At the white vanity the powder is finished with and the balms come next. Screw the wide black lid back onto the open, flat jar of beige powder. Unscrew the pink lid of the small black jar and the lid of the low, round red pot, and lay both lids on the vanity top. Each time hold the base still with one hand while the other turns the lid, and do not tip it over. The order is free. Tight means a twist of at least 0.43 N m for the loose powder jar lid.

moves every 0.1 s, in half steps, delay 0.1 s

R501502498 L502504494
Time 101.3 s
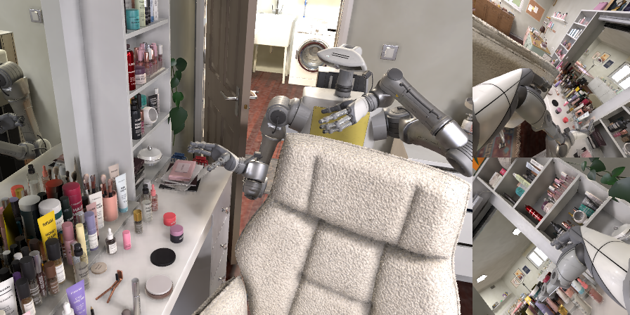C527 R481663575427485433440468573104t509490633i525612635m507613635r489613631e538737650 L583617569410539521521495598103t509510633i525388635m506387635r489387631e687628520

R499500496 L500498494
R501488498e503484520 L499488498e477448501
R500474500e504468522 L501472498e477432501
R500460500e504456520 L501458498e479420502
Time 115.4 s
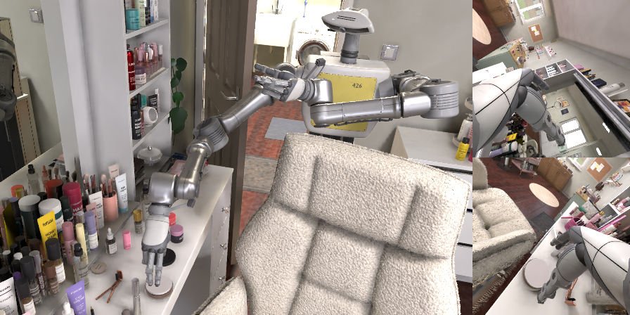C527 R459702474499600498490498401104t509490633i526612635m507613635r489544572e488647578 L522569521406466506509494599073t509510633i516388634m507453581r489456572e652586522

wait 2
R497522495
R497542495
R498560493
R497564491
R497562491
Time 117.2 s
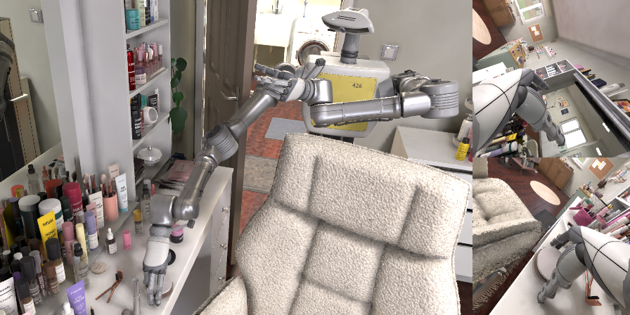C527 R459721474499600498490498401104t509490633i526612635m507613635r489544572e497652572 L522569521406466506509494599073t509510633i516388634m507453581r489456572e652586522

Rt502510501i500491501m500492500
Rt502511500i500491500m500489500
Rt502509499m500489500
Rt501509500m500489500
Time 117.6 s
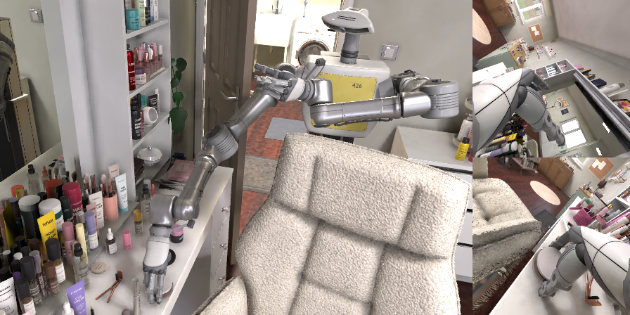C527 R459721474499600498490498401087t510500634i526601638m506605635r489544572e497652572 L522569521406466506509494599073t509510633i516388634m507453581r489456572e652586522

Rt500500499i500498498m500489500
Rt500499500i500494499m500501500
Ri500491500
Rt501520501i500497501m500495500r500500499
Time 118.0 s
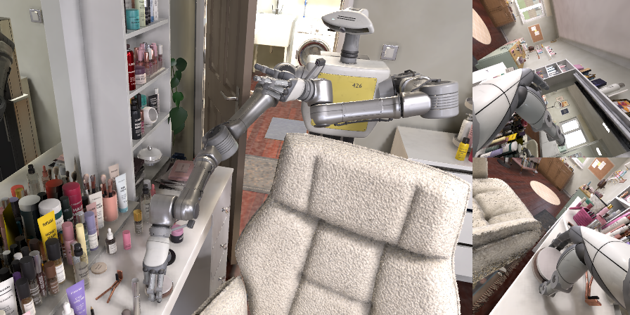C527 R459721474499600498490498401079t511502633i526597635m506597636r489544572e497652572 L522569521406466506509494599073t509510633i516388634m507453581r489456572e652586522

Rt503537497i499490501m500483498r500500497
Rt505551490i498482499m500476495
Rt504547490i498478499m500475495r500500497
Rt504546490i498476499m500474495r500500497
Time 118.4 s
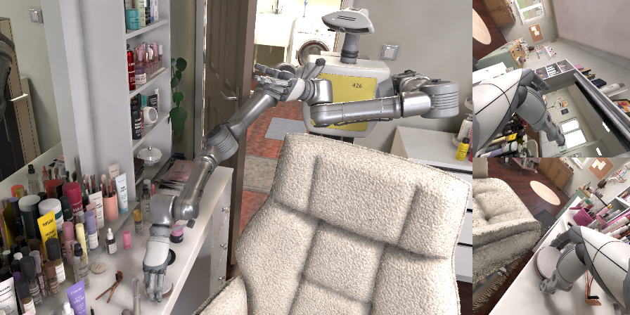C527 R459721474499600498490498401074t512508634i526597636m506598635r489544569e497652572 L522569521406466506509494599073t509510633i516388634m507453581r489456572e652586522

Rt504546490m500473495r500500497
Rt504546490r500500497
Rt503545490i497477498m500474495r500501497
Rt503543491i497479498m499475495r500501497
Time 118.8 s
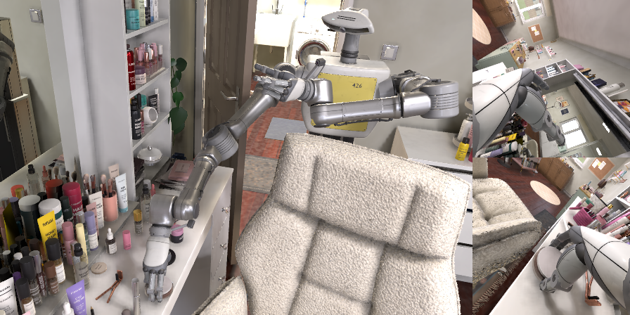C527 R459721474499600498490498401074t512508634i527596636m507598635r489544565e497652572 L522569521406466506509494599073t509510633i516388634m507453581r489456572e652586522

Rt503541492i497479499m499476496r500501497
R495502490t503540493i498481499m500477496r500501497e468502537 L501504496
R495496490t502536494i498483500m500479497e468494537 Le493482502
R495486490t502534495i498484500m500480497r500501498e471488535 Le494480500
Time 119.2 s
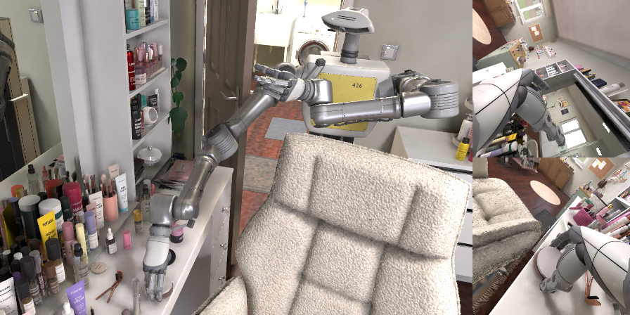C527 R459721474499600498490498401074t511507634i526596636m506598635r489545561e497651572 L522569521406466506509494599073t509510633i516388634m507453581r489456572e652586522

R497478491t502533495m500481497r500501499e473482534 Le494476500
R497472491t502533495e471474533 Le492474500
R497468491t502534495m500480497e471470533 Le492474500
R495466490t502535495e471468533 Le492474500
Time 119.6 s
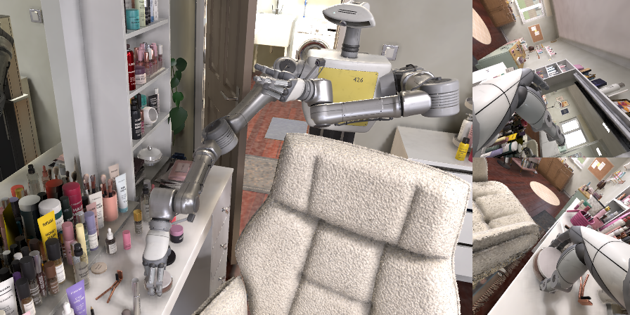C527 R459715474499600498490498401074t511507634i526596636m506598635r489546560e496646573 L522569521406466506509494599073t509510633i516388634m507453581r489456572e652584521

R495464490t502536495i498483500m500479497e471468533 Le492474500
R495464488t502536494e471466533 Le492474500
R495466488t502536494i498483499e471468533 Le492474500
R495468490t502538494i498482499m501478497e473470534 Le491474502
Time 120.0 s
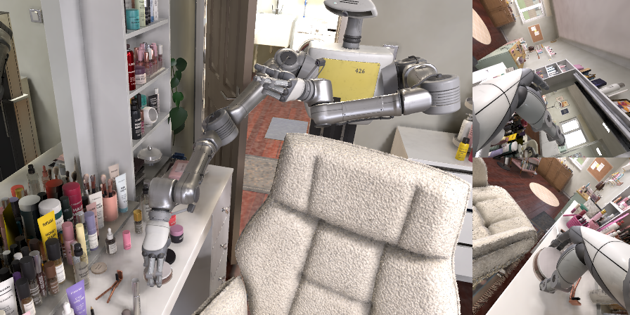C527 R459706474499600498490498401073t511507634i526596636m506598635r489546560e496637573 L522569521406466506509494599073t509510633i516388634m507453581r489456572e652581521

R495474490t502540493m501477496e473474536 Le491474502
R495480490t502539493m501478496e471480535 L501502496e491478502
R495488490t502538493e471490535 Le493482502
R495494490t502538494i497483499m500479497e471496535
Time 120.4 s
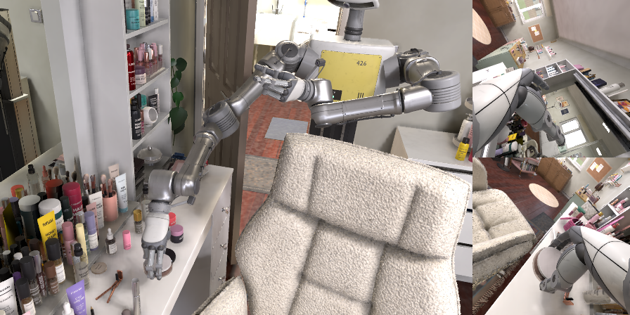C527 R459700474499600498490498401073t511507634i526596636m507598635r489546560e497630572 L522569521406466506509494599073t509510633i516388634m507453581r489456572e651579520

Rt502537494
Rt502536494i497484499
Rt502536494m500480497
Rt502535495 L501500496
Rt502535495i498485500
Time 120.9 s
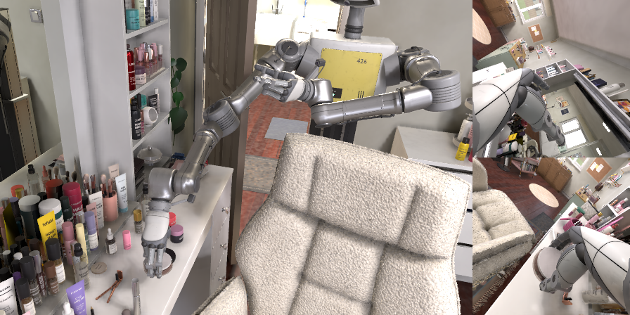C527 R459699474499600498490498401073t511507634i526596636m506598635r489546560e497628572 L522569521406466506509494599073t509510633i516388634m507453581r489456572e651579520

Rt502535495
Rt501534495
R495504488t501535495 Lt500497501i500503501
R495490490t502536494i498484499 Lt500499500i500500501
R495468490t502536494
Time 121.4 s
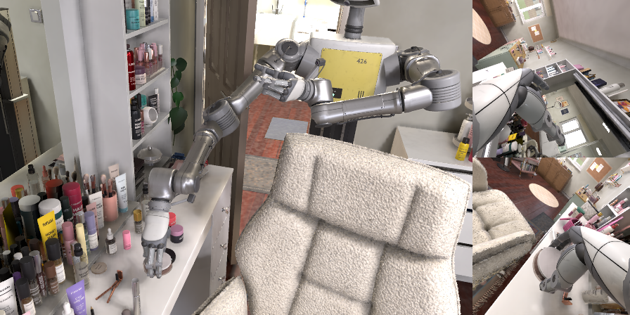C527 R459699474499600498490498401074t511507634i526596636m506598635r489546560e497628572 L522569521406466506509494599073t509510633i516388634m507453581r489456572e651578520

R496438493501500498500t502536494
R499412498501496498500t501535495 Lt500501500
R500396506501492498500t501534495i498485500
R502388515501488498500t501534495m501481497
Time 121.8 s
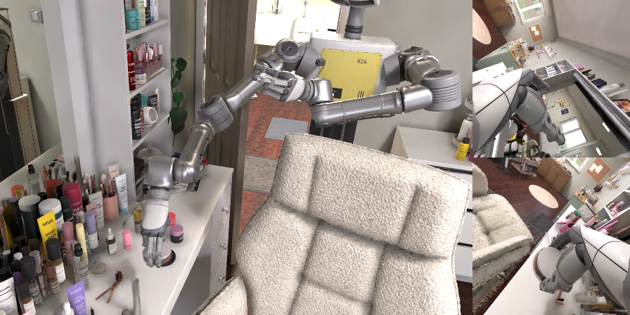C527 R459686474500600498491498400073t511507634i526596636m506598635r489546560e490626577 L522569521406466506509494599072t509509633i516389635m507453581r489456572e651578520

R504386522501482498500t501533496
R509388528501476498500t501534495
R509390534501470498500t501535495
R509392540501466498500t502541492i497481499m500477496
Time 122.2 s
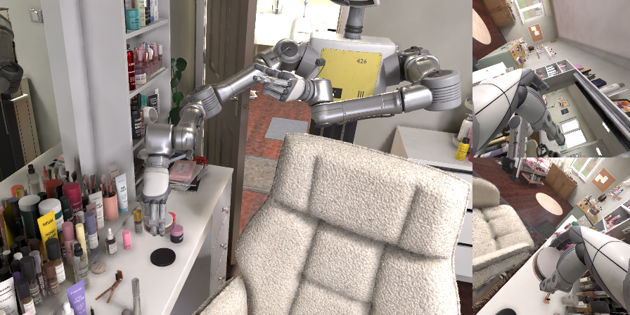C527 R460663479500600498502498400074t511507634i526596636m507598635r489546560e480619586 L522569521406466506509494599072t509509633i516389635m507453581r489456572e651578520

R510392545501466498500t503544491i497479499m500475496e443438566
R512394545502466499500t503544491e450436562
R512394545502464499500t502542492i497481499m500477496e457436552
R512392545501464498500t502539493i497482499m500478497e462438549
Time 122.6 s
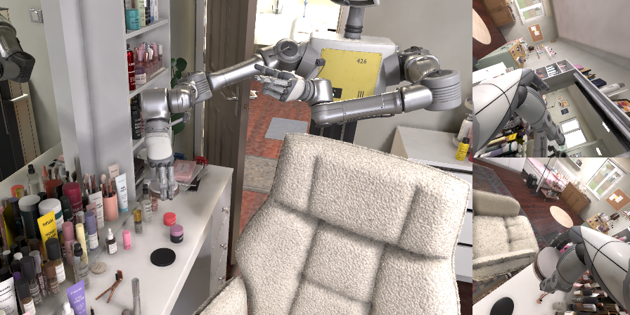C527 R462641489500600498525498403073t511507634i526595636m507598635r489546560e472608593 L522569521406466506509494599072t509509633i516389635m507453581r489456572e651578520

R512392545501464498500t502537494i497483499m500479497
R512392543501464498500t501535494i497484499m500480497
R512392543502464499500t501534495i497485499
R510392545502464499500t501533496m500481498
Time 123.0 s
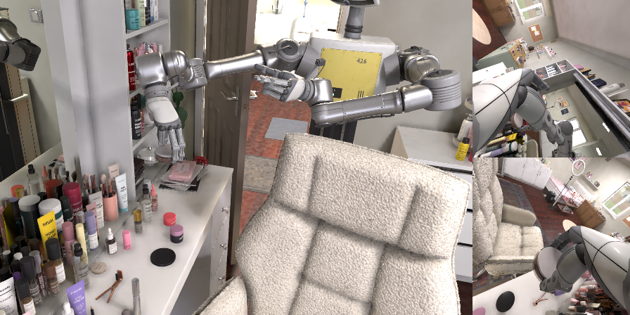C527 R465619499501600497549497413073t511507634i526595636m507598635r489546560e468597597 L522569521406466506509494599072t509509633i516389635m507453581r489456572e651578520

R510392545501466498500t501532496i498486500m500482498
R512392543501466498500t501531496i498487500
R517392542501462498500t501533496i498486500
R525394541502460499500t502541493i497482500m500477497
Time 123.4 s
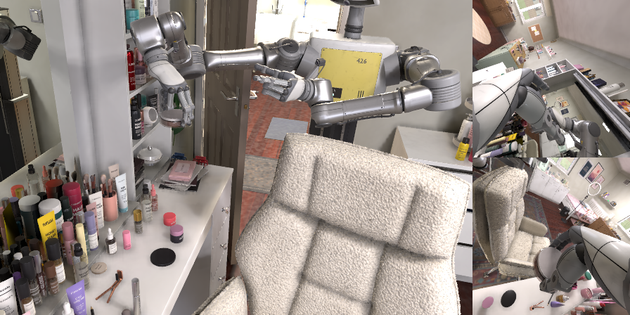C527 R467597510501600498568498427074t511507634i526596636m506598635r489546560e467586597 L522569521406466506509494599072t509509633i516389635m507453581r489456572e651578520

R543400538502456499500t503543492i497480499m500476496e497430516
R561408535501454498500t503545491i497479499m500475496e495420525
R579422530501452498500t503546490m501475495e496424526
R596438522501450498500t503546490e501440517
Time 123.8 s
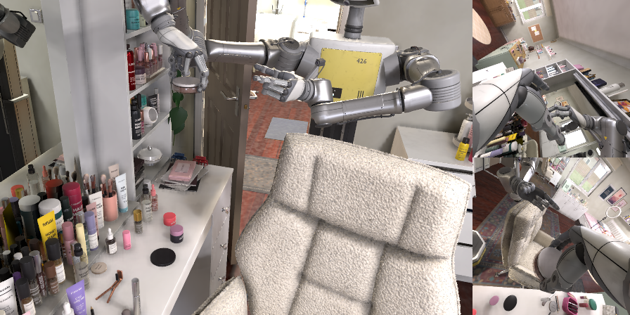C527 R476576519502600499587498450073t511507634i526595636m506598636r489546560e469573594 L522569521406466506509494599072t509509633i516389635m507453581r489456572e651578520

R607460511501452498500t503545491e503452511
R612476502501456498500t502542492i498481499m500477496e505470506
R601490497501464496500t502538493i498483499m500478496e503486497
R586498492501474496500t501535494i498485499m500480497e502496501
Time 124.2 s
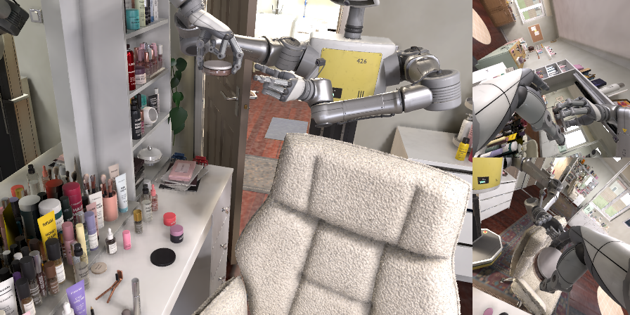C527 R496567523501600499598499481073t511507634i526595636m507598636r489546560e472564591 L522569521406466506509494599072t509509633i516389635m507453581r489456572e651579520

R569500491501486498500t501532496i497486500m501482498
R563500492t501530497i497488500m501483498
R556498494t500529497m501484498
R550500494t500529497m500483498
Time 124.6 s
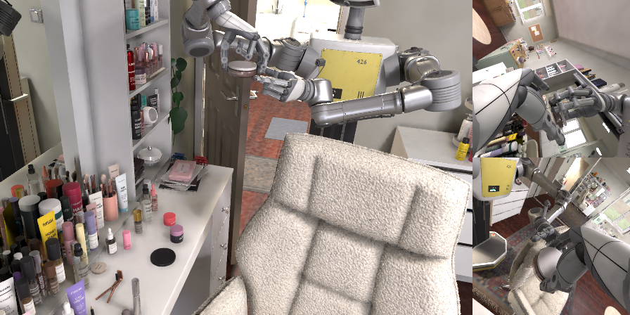C527 R512567522502600500600498493074t511507634i526596636m507598636r489546560e475565586 L522569521406466506509494599072t509509633i516389635m507453581r489456572e651579520

R533500493t501534495i498485499m500481497
R514500494501500498500t503545491i498479499m500475496
Rt503547490m500475495
Rt503547490i497479499
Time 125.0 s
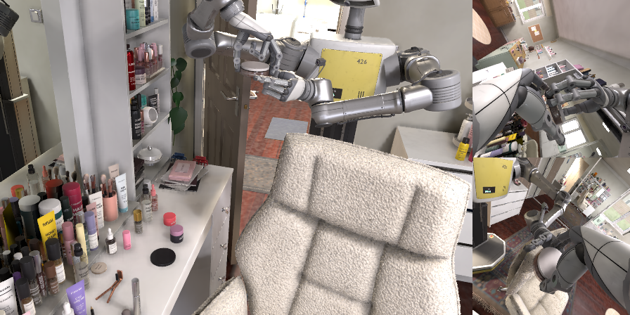C527 R519567522502600500600498493073t511507634i526595636m507598636r489546560e475565584 L522569521406466506509494599072t509509633i516389635m507453581r489456572e651579520

Rt503547490
Rt503545491
R502498492t502541492i497481499m500477496
R502496492t501536494i498484499m501480497 L502504492
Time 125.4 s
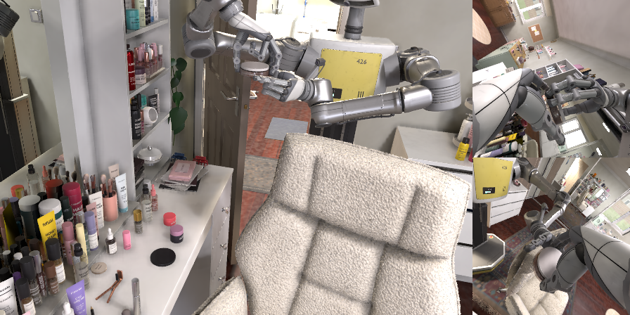C527 R518567522503600500600498493073t511507634i526595636m507598636r489546560e475565584 L522569521406466506509494599072t509509633i516389635m507453581r489456572e651579520

Rt501533495i498486499m501481497 L502504492
R502498494t501531496i498487500m501482498
R502500494t500530497i497488500m500483498
Rt500529497m500484498
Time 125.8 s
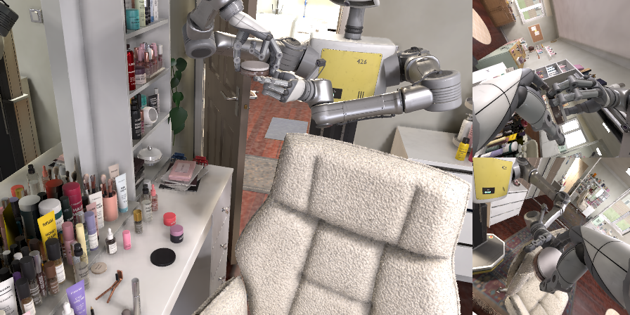C527 R519566521503600500600497493074t511507634i526595636m507598636r489546560e476565584 L522569520406466506509494599072t509509633i516389635m507453581r489456572e651579520

Rt500530497m500483498 Lt500497501i500502501
R505504497t502538494i498483500m500479497 Lt501495501i500505501
R509506498t503545491i498480499m500476496
R507504498499500502500t503547490i498479498m500475495 Lt501496500i500504500
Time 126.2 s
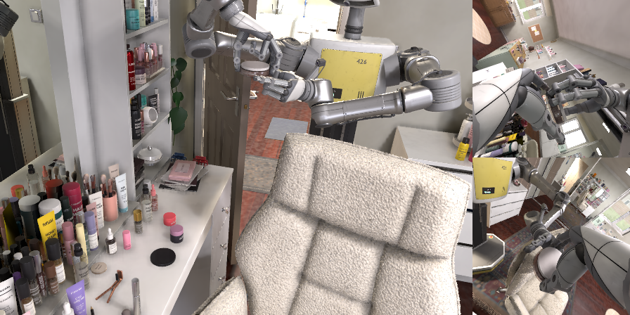C527 R519566521503600500600498493074t511507634i526596636m507598636r489546560e476565584 L522569520406466506509494599068t509507634i516392635m507453581r489456572e651579520

Rt503548489i497477498m500473495 Lt500501500i500501500
Rt503548489 Lt500490502i501511502m500500498r500500498
Rt503548489 Lt500500499i500500499m500500499r500500499
Rt502542492i497481499m501476496 Lt501497499i500501499
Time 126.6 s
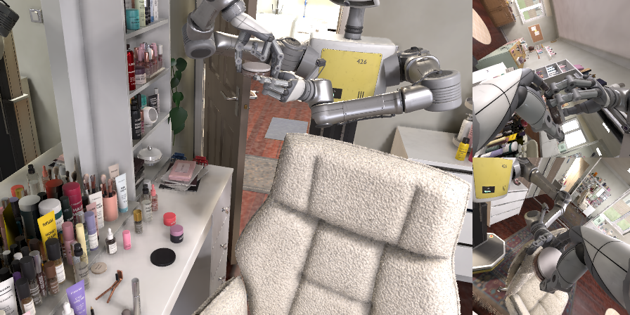C527 R520567522502600500600498493073t511507634i526595636m507597636r489546560e475565584 L522569520406466506509494599062t510504635i516397636m507453580r489456571e651579520

Rt501537494i497484499m501479497 Lt501498498i500494498m500500501r500500501
Rt501533495i498486499m501481497 Lt501493500i500496500
Rt501530496i498487499m500483498 Lt502490500
Rt500528497i498488500 Lt502489500
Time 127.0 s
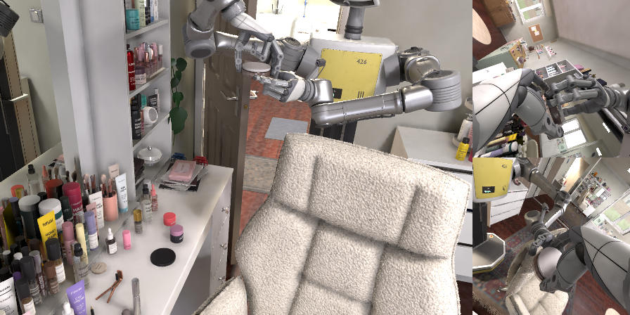C527 R520567522502600500600498493073t511507634i526595636m507598636r489546560e475565584 L522569520406466506509494599057t511498634i516395635m507453580r489456571e651579520

Rt500527497m500484498 Lt500496500i500506501
Rt500527497m501483498 Lt501483500i501522502m500500497r500500498
Rt501535495i498484499m501480497 Lt502466496i502538499r500500497
Rt502543492i497480499m500476496 Lt503454491i503546494m500500496r500500497
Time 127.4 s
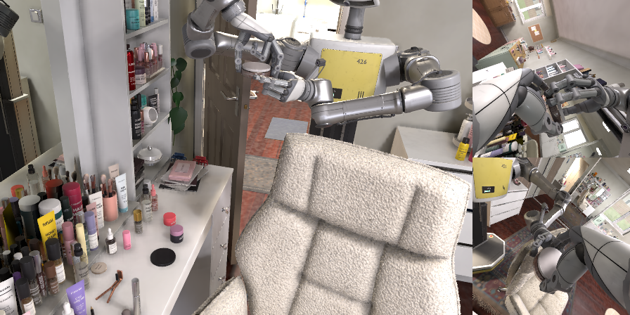C527 R520567522502600500600498493074t511507634i526595636m507598636r489546560e475565584 L522569521406466506509494599050t511493634i517400636m507453580r489456571e651579520

Rt503546490i497478498m500474495 Lt504454490m500500497r500500497
Rt503546490 Lt504452489i503544492m500500497r500500497
Rt503545491i497479499 Lt504452489m500500497r500500497
Rt502544492i497480499m500475496 Lt504452489m500500497r500500497
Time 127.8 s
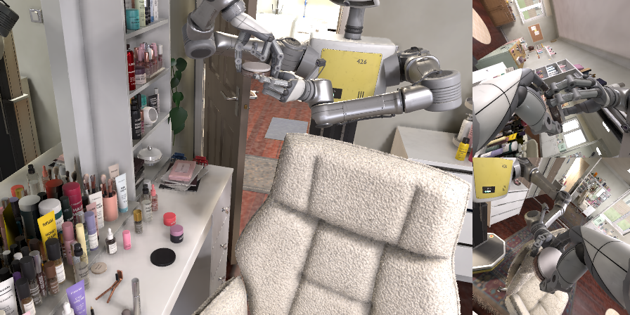C527 R520567522502600500600498494073t511507634i526595635m507597636r489546560e475565584 L522569521406466506509494599048t512493634i517403636m507453575r489456566e651579520

Rt502539493i497482499m500478497 Lt504453489i503544493m500500497r500499497
Rt501535495i497486500m500481498 Lt504453489m500500497r500499497
Rt500523498i498490500m500487499 Lt504453489m500500497r500499497
Rt500507500i499497500m500496500 Lt504452489m500500497
Rt500499500i501500500m500499500 Lt504452489m500499498r500499498
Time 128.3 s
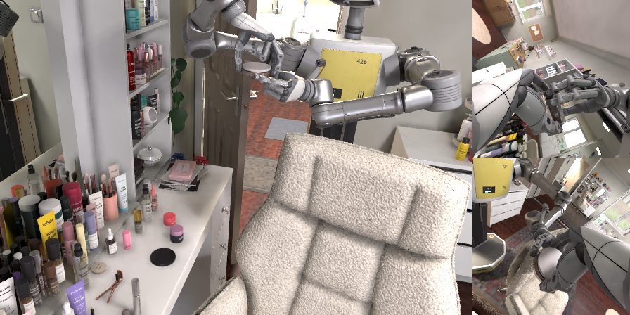C527 R520567522502600500600498494074t511507634i526596636m507598636r489546560e476565584 L522569520406466507509494599048t512493634i516403636m507453571r489455562e651579520

Ri500501500m500501500 Lt504452489m500499498
Lt504452489r499498499
Rt500501500i499501500m500501500 Lt504452489m500499499
Rt500497500i500503500m501503500 Lt504452489
Rt499493500i500508500m501507500r500499504 Lt504453489
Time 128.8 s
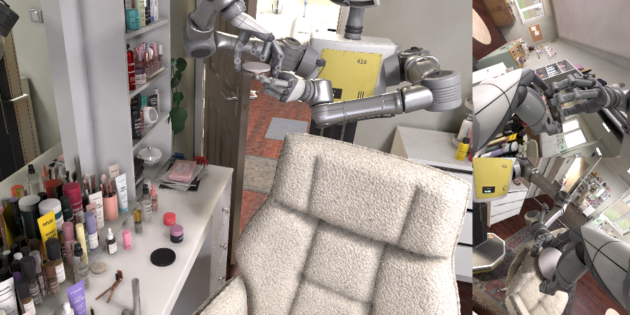C527 R520567522502600500600498493078t511505634i526597636m507600636r489546560e475565584 L522569520406466506509494599049t512492634i516403636m507452568r489453560e651579520

Rt498490499i500511499m500510499r500499506 Lt504453489
R502502494t499491500i499510500m500510500r500499506 L501502496t504453489
Rt499492499i499508499m499507499r500499506 Lt504453489
Rt499495500m500503500r500499505 Lt504453489
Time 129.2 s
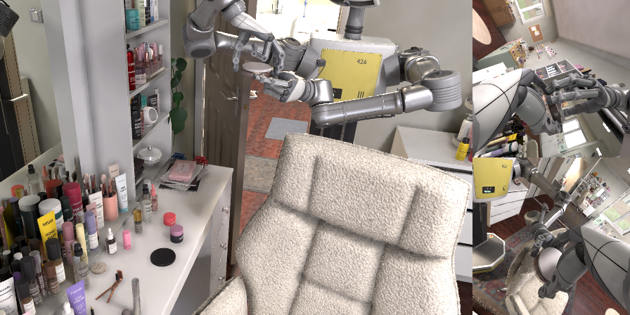C527 R520567522502600500600498493098t510495633i526609635m507610635r489545565e475565584 L522569520406466506509494599049t512492634i516402636m507451567r488453560e651579520

Rr500499504 Lt504453489
Lt504453489
R502496494i500502499 Lt504453489
R502482494 Lt504453489
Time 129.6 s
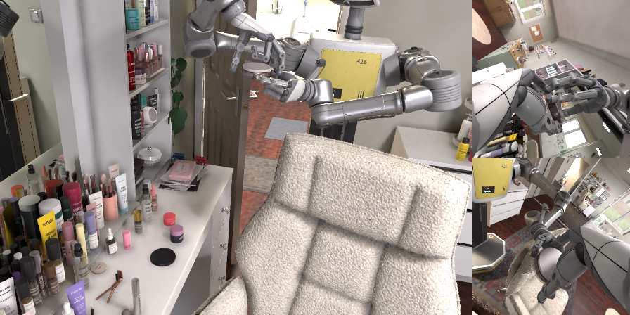C527 R520567522502600500600498493104t509490633i525609636m507613635r489544571e475565584 L522569520406466506509494599049t512492634i516402636m507451567r488453560e651579520

R501464496m500499500r500500501 Lt504453489
R501448496 Lt504453489
R502442494 Lt504453489
R502450494 Lt504453489
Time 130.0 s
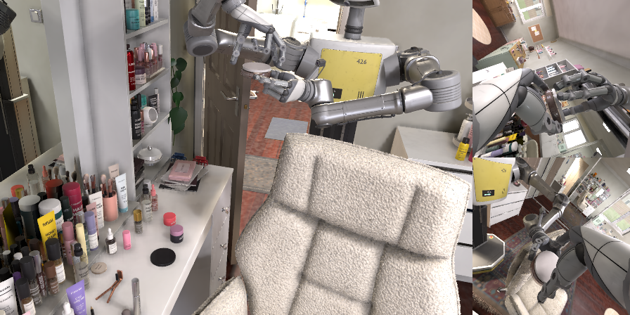C527 R519560522502600500600498493103t509490633i525607637m507612635r489544571e477562582 L522569520406466506509494599049t512492634i516402636m507451567r488453560e651579520

R502464494 Lt504453489
R502480494 Lt503453489
Lt503453489
Lt503453489
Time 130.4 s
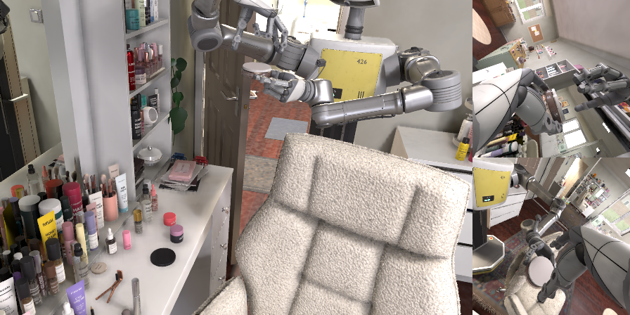C527 R520552522502600500600498493103t509490633i525607637m507612635r489544572e480558580 L522569520406466506509494599049t512492634i516402636m507451567r488453560e651579520

Lt503453489
R495502494500502500500 Lt503453489
R478502496500508500500 Lt503453489
R453502497500518500500e465490556 Lt503453489
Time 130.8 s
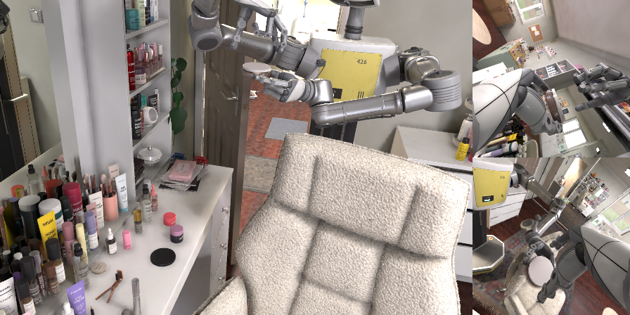C527 R519552522502600500600498492103t509490633i525607637m507612635r489544572e480558580 L522569520406466506509494599049t512492634i516402636m507451567r488453560e651579520

R423502498500530500500 Lt503453489
R402504500498538499500 Lt503453489
R392510499500544500500 Lt503453489
R387516496500548500500 Lt503453489
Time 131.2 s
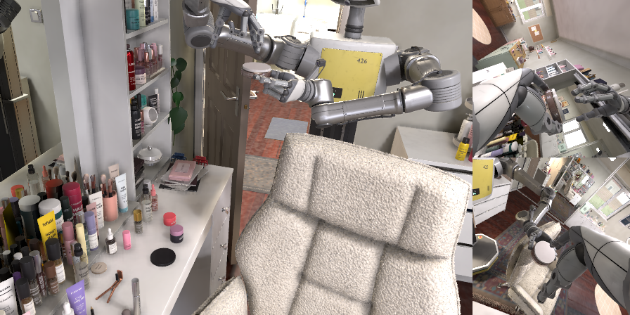C527 R502553523502600499596498471103t509490633i525607637m507612635r489544572e475557588 L522569520406466506509494599049t512492634i516402636m507451567r488453560e651579520

R390530492500552500500 Lt503453489
R398546493499554502500 Lt503453489
R409566490499554502500e458512606 Lt503453489
R425584486499554502500e461512611 Lt503453489
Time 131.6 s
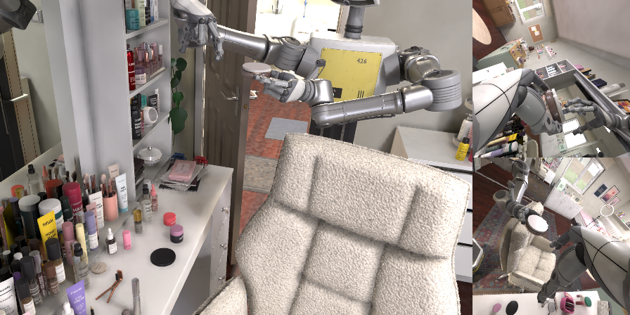C527 R480560523502600499578498438103t509490633i525607637m507612635r489544572e469560599 L522570520406466506509494599049t512492634i516402636m507451567r488453560e651579520

R443600481499552502500e466514609 Lt503453489
R460610480499548502500e471514604 Lt503453489
R477618479498544499500e477510600 Lt503453489
R486620477498540499500e483500591 Lt503453489
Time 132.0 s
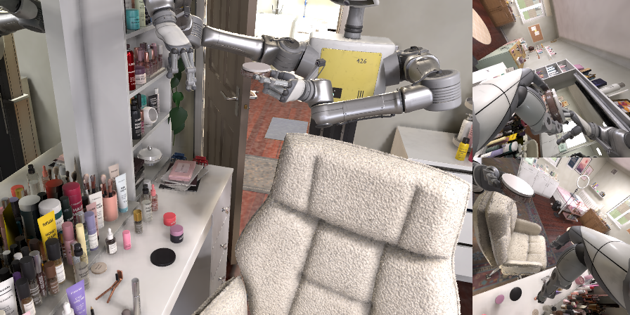C527 R469580520501600499551498414103t509490633i525607637m507612635r489544572e464565613 L522569521406466506509494599049t512492634i516402636m507451567r488453560e651579520

R490620478498538499500 Lt503453489
R490620478500538500500 Lt503453489
R489620480500540500500 Lt503453489
R490622478499540502500 Lt503453489
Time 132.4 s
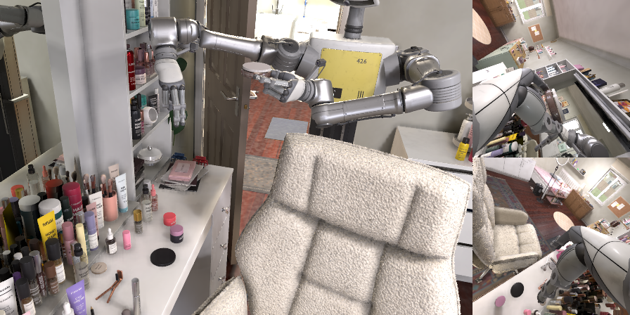C527 R466604517501600499525499403103t509490633i525607637m507612635r489544572e461569621 L522569520406466506509494599049t512492634i516402636m507451567r488453560e651579520

R492622479498538501500 Lt503453489
R492622479498538499500 Lt503453489
R492620479498538499500 Lt503453489
R490620478500540500500 Lt503453489
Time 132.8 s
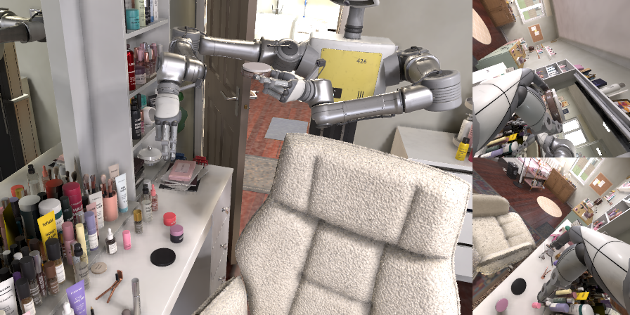C527 R463628513500600498498498400103t509490633i525607637m507612635r489544572e460576622 L522569520406466506509494599049t512492634i516402636m507451567r488453560e651579520

R492622479499540502500 Lt503453489
R490622478498538501500 Lt503453489
R490624478498538501500 Lt503453489
R490624478500540500500e506560495 Lt503453489
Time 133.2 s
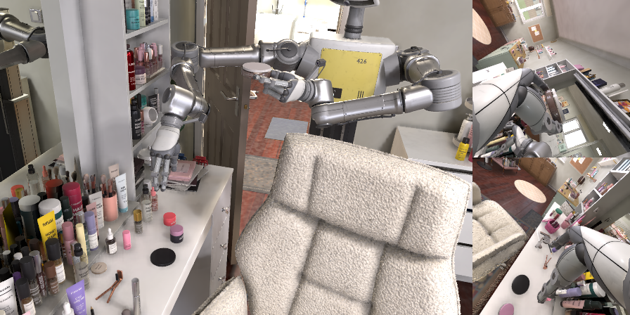C527 R460652510500600498471498404103t509490633i525607637m507612635r489544572e461589619 L522569520406466506509494599049t512492634i516402636m507451567r488453560e651579520

R490624478500540500500e510566495 Lt503453489
R490620478498536501500 Lt503453489
R492622483499530502500 Lt503453489
R496622486499524502500 Lt503453489i504545493
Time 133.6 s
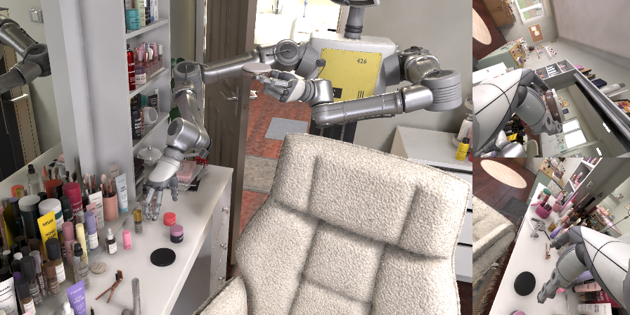C527 R458676506499600498447498415103t509490633i525607637m507612635r489544572e464606612 L522570520406466506509494599049t512492634i516402636m507451567r488453560e651579520

R497618491499516502500 Lt503453489
R500606494 Lt502453489
R502582494e508532515 Lt502453489
R503558497 Lt503453489
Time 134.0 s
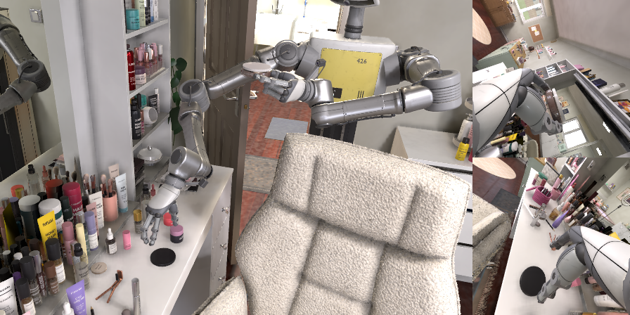C527 R457698505499600499439498421103t509490633i525607637m507612635r489544572e471622608 L522569520406466506509494599049t512492634i518402636m507451567r488453560e651579520

R501530496 Lt503453489
Lt503453489
Lt503453489
Lt503453489
Lt503453489
